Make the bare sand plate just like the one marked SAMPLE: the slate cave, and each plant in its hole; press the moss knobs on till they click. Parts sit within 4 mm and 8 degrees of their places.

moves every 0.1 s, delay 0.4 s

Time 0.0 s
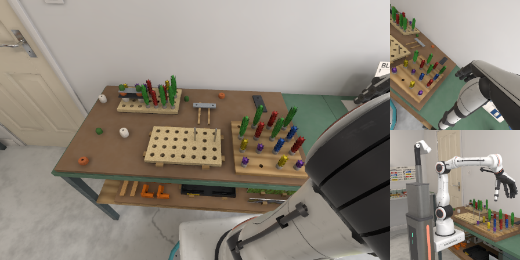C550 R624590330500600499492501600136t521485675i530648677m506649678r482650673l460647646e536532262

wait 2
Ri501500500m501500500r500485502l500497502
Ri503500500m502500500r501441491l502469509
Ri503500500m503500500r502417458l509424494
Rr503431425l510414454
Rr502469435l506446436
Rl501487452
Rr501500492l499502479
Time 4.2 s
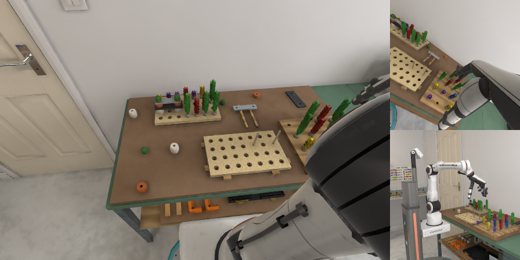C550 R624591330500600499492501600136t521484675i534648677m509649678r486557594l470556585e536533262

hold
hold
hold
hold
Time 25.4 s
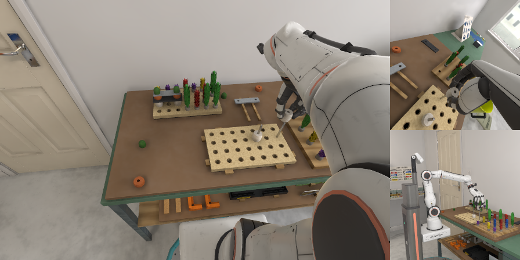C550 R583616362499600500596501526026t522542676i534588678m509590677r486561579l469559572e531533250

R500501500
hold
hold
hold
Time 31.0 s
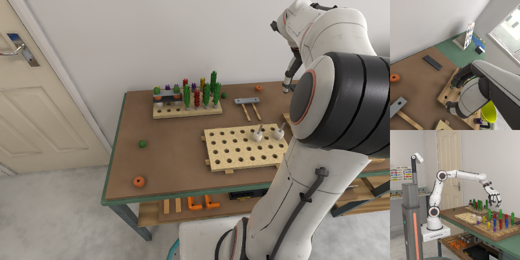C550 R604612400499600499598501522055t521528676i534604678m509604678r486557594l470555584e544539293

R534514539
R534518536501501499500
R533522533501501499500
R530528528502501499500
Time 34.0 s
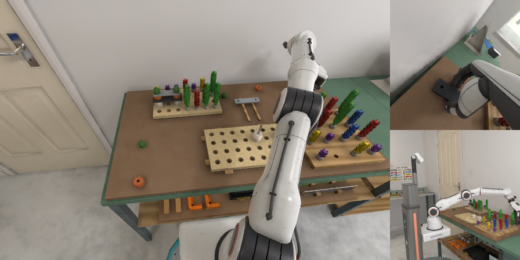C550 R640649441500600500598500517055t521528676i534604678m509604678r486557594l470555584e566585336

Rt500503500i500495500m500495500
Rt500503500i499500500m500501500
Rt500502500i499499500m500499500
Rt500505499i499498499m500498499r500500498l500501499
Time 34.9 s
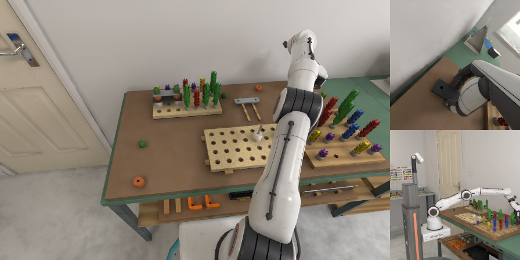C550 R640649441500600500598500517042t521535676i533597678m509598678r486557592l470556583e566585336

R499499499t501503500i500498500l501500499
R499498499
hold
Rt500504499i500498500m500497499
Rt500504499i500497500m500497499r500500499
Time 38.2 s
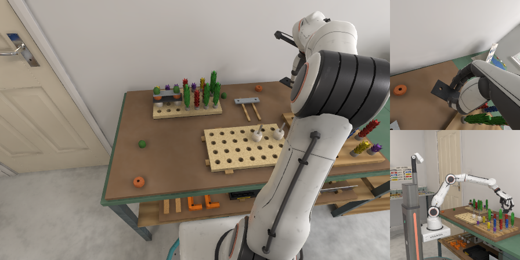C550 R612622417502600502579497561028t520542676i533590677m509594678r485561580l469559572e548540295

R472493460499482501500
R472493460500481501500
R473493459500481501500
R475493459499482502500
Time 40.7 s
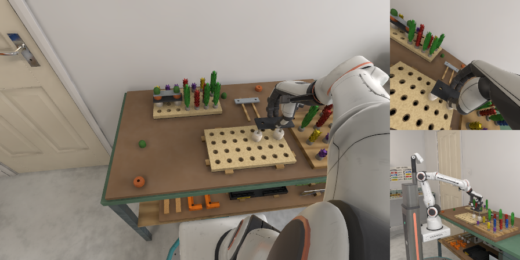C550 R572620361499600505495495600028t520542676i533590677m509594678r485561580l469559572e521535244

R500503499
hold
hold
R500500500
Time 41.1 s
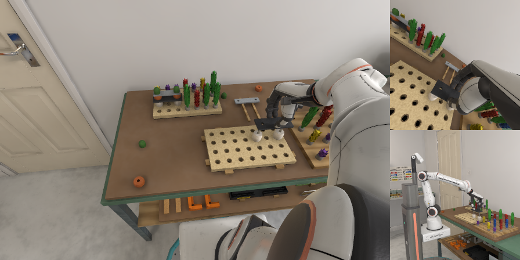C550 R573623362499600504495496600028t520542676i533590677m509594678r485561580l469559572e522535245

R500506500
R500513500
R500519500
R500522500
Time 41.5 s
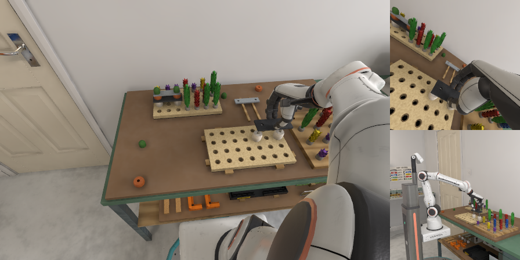C550 R573623361499600504495495600028t520542676i533590677m509594678r485561580l469559572e522535245

R500519500
R500512499
R500505499
hold
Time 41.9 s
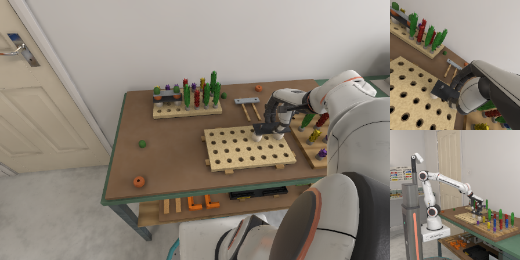C550 R573631362499600504495496600028t520542676i533590677m509594678r485561580l469559572e524534247

hold
Rt503518495m500490496
Rt502507498i500501500m500497498r500498503l501498503
Rt502492500i501512501m500508499r501495507l501497508
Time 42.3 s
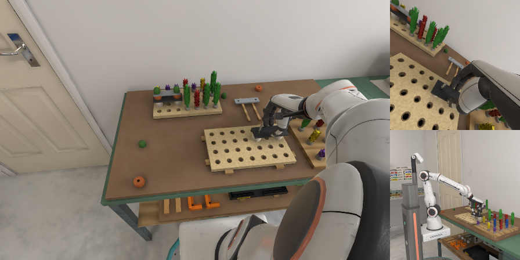C550 R573634362499600504495496600028t520542676i533590677m509594678r485561580l469559572e524534248

Rt501484501i501516501m500512500r500497512
Rt501481502i501514501m500513501r500499509
Rt500484501m500506500l501500502
Rt500495500m500502500r500500503l501500502
R500499500t500501500l501500502
Rl500500503
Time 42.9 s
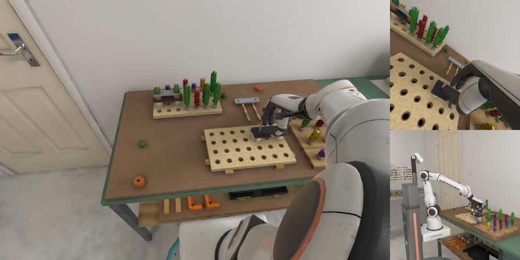C550 R573635361499600504495496600049t521533676i534603678m509603678r486557590l469556580e525534248

hold
Rt500501500
Rl501500501
hold
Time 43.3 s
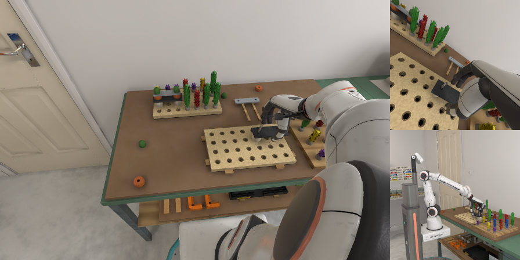C550 R573635361499600504495496600061t521525677i534607678m509607678r486557594l470556582e525534248

hold
R500497501
R500492503
R502488509t500505500i499495500m500496500
R504490521500499500500m500495500
R505494534t500505500m500495500
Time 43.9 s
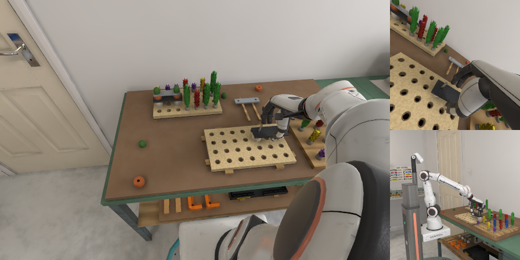C550 R573634362499600504495495600060t521526677i534607678m509607678r486557594l470556585e525534248

R506497544t500505499i500497499r500500499l500500499
R507499551t500500499i500499500l500499500
R508501552t500503500i500498500m500498500
R508502552t500499500i500501500m500499500l500500501
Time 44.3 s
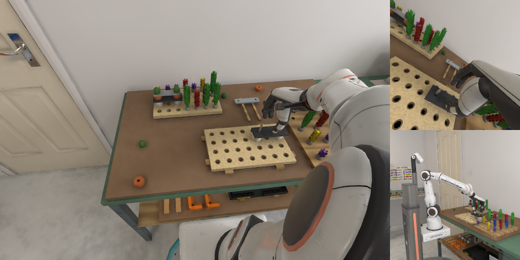C550 R574630370499600504494496600051t521530677i533602678m509602678r486557594l470556585e529533254

R507503552502499500500t500500501
R507503551m500501500
R507503551l501500500
R508502551502500499500
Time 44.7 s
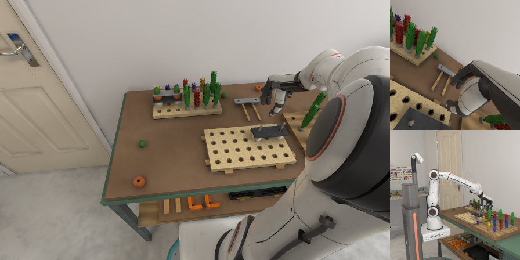C550 R578630393499600503494497600046t522533676i533600678m509600678r486557593l469555585e540533273

R508503552
R508504551
R508505551502499500500
R506506547
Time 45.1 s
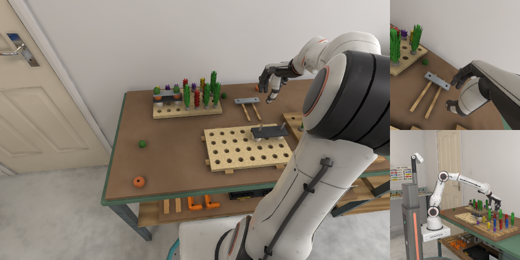C550 R582632416499600503492497600048t521532677i533601678m509601678r486557593l470555585e548539292

R506508541
R505510532
R503512518502500499500
R501512508
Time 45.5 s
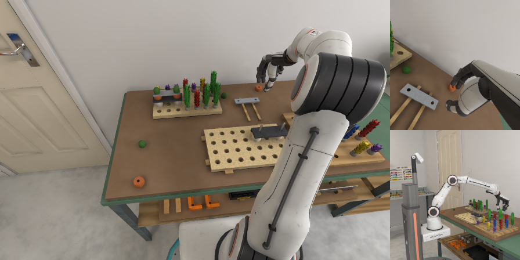C550 R585635437499600502491498600048t521532677i533601678m509601678r486557593l470555585e555550310

R500509502
R500505500
R500502499
R500501499
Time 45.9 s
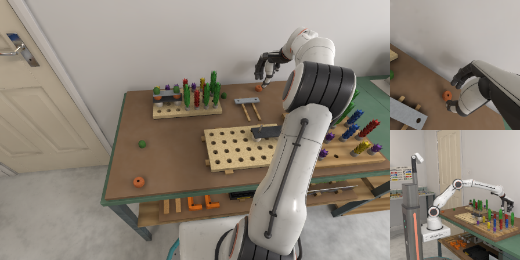C550 R587640447499600503491497600048t521532677i533601678m509601678r486557593l470555585e557558319

hold
R499499499
hold
hold
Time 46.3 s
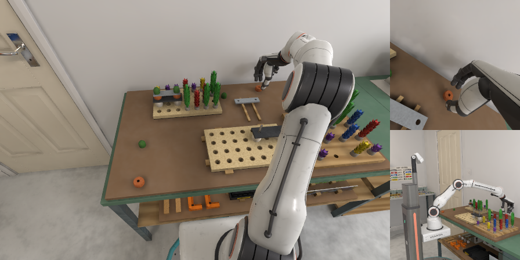C550 R587642447500600504491496600048t521532677i533601678m509601678r486557593l470555585e557558319

R500502499
R499510498
R499516498501500500500t500506499i500497500m500496500
R499516499i500496500m500495500
R499511499t500505500m500495500
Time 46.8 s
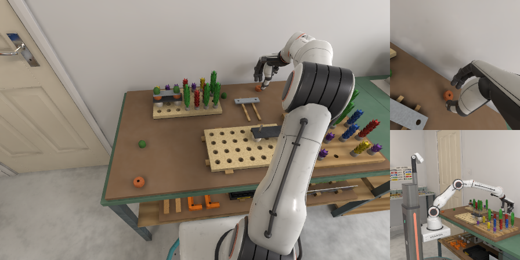C550 R587643447500600504491496600048t521532677i533601678m509601678r486557593l470555585e557558319

R499505499t500503500i500496500m500495500
Rt500503500i500496500m500495500
Rt500504500m500495500
Ri500496500m500495500
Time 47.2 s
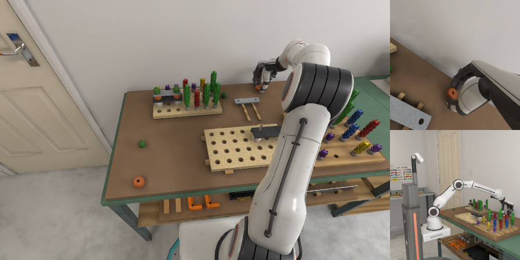C550 R587649447499600505491495599038t522538676i533598678m509597678r486557593l470555585e557559320

Rt500505500i500496500m500495500
Rt500506500m500499500
Rt500501500i500496501m500501500
Ri500496500
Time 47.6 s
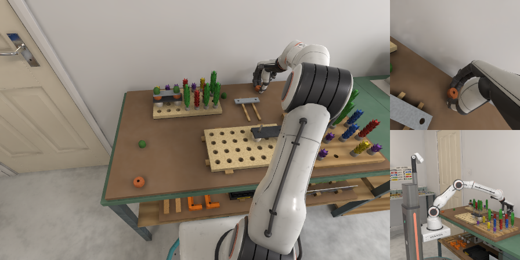C550 R587649447500600504491496599032t521539677i533593678m509591678r486557593l470555585e557559320

Rt500504499i501500500m500498499
R500501499t500511498i500498499m500495499r500500499l500500499
R500498499t501518496i499495498m499492497r500500496l501500496
R500489499t502523494i498491497m499491496
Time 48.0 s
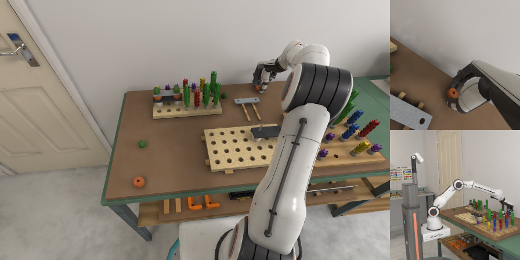C550 R587649447500600504491496600030t521539677i533589679m509591678r486557593l470555585e557559320

R500477496m499490496r500500496l501501496
R500465490i499491497r500500496l501501496
R499460481500499500500r500501496
R499461469500498500500r500501496l500501497
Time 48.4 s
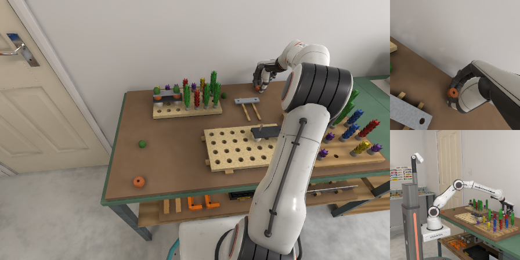C550 R587648447500600504491496600026t522542677i534589678m509589678r486557590l470555582e557558319

R499468460500498500500r500501496l500501497
R499474453499497500500
R499481448499497500500t501520494r499501496l500501497
R499486447499497501500
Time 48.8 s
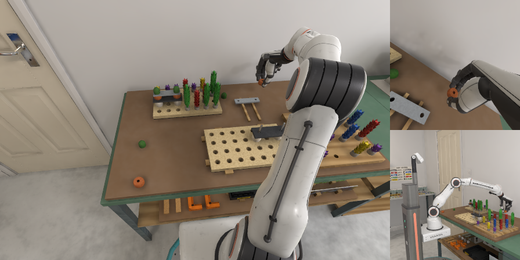C550 R586633439500600505490495599026t522542677i534589678m508589678r486557585l470557577e555550310

R498489446498496501500
R498491445498496501500m500490496r500502499l500501498
R499492445498497501500
R499492445498497500500
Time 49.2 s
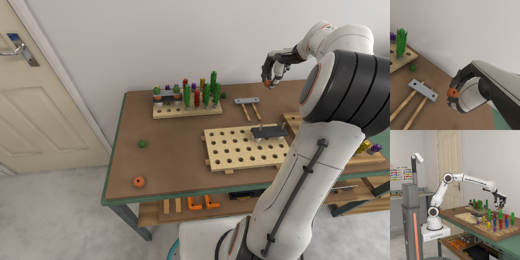C550 R586624418500600506486494599026t521542677i534589678m508589678r486558581l469558574e550539292

R499491444498496500500r499502499
R499492444498496500500
R499493446498497501500
R499494448498497501500
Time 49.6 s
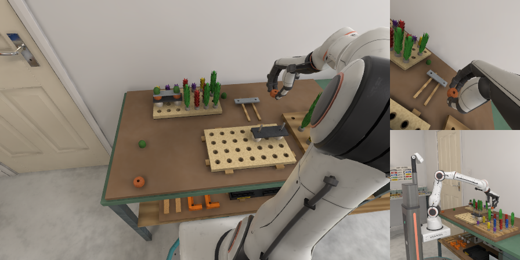C550 R585620394500600506481494598026t521542677i534589677m509589678r486560580l469559572e542534275

R499497453498497501500
R499501464
R500505476497498500500
R500508489
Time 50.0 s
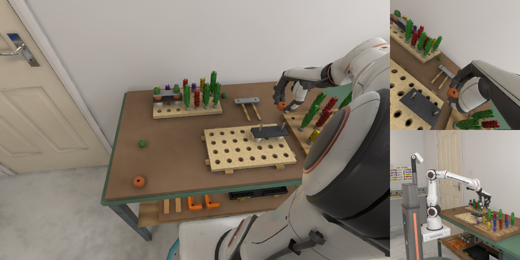C550 R584617371499600507477493597026t521542677i534589677m509589678r485561579l469559572e532532259

R500509497
R500507500
R500504500
hold
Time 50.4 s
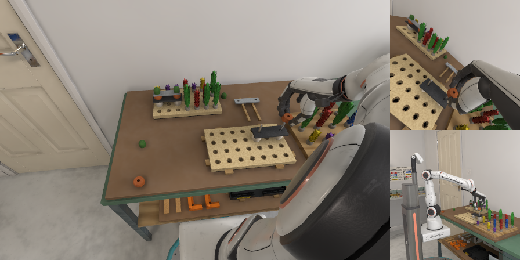C550 R583619360499600506474494596026t521542677i534589677m509589678r485561579l469559572e527533255

R500501500
hold
hold
hold
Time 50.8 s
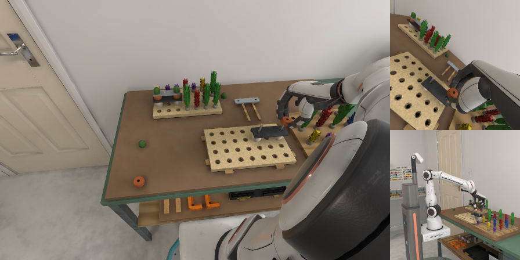C550 R583621360499600504474496596026t521542677i534589677m509589678r485561579l469559572e528533255

R500499500
R500499502500500499500
R501500503
R500501502500500499500
R500502502
R501504504
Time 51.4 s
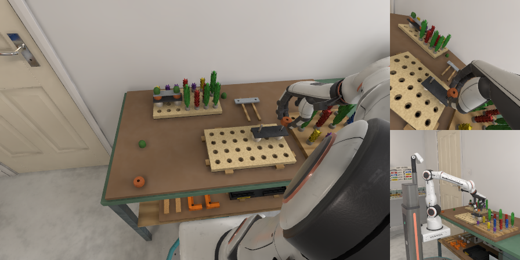C550 R583621360499600504474496596026t521542677i534589677m509589678r485561579l469559572e528533256

R502505504
R501505501
R499503499
Rt502519495i498493498m500491497
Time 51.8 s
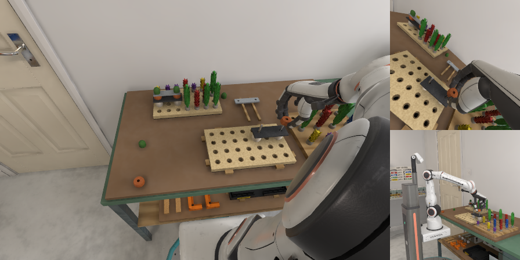C550 R584622362500600504474496596026t521542677i534589677m509589678r485561579l469559572e529533257

Rt501515497i499495499m500493498
R500499499
Rt501515496
R500502500
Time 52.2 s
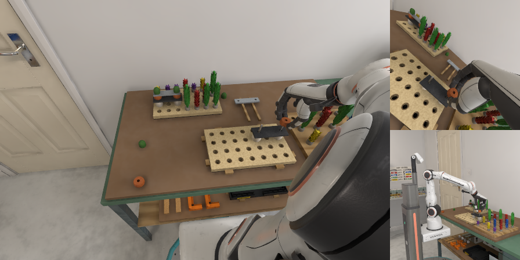C550 R584624362500600504474496596026t521542677i534589677m509589678r485561579l469559572e530533257

R500507500
R500513500
R500517500
R500518500
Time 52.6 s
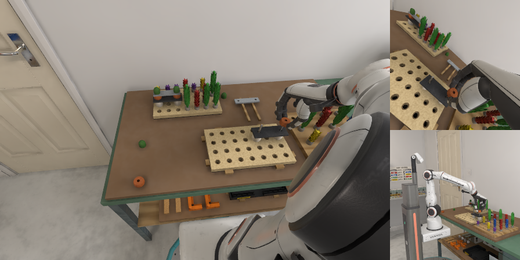C550 R584624362500600504474496596026t521542677i534590678m509590679r485561579l469559572e530533257

R500513500
R500507499
R500503499
hold
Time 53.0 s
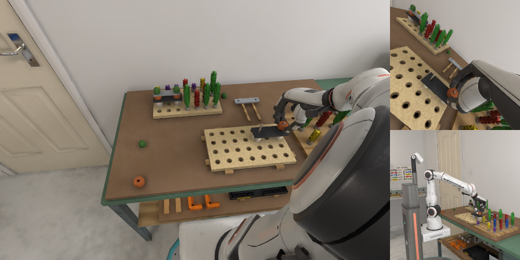C550 R584631362500600504474496596027t521542677i534589678m509590678r485561579l469559572e531532259

Rt501517496i499493498m499491497
Rt501519495i499492498m499490496
Rt501511497i499495499m500494498
R500500500t500502500i500499500m500499500
R500499500t500499500i500501500m500501500
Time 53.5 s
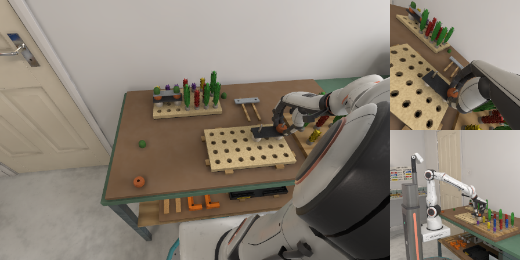C550 R584633362500600504474496596026t521542677i534589678m509590678r485561579l469559572e532532259

Rt500499500i500502500m500502500
Rt500499500i500503500m500502500
Rt500498500i500503500m500503500
R499497500t500493500i500507500m500507500r500498503l501498503
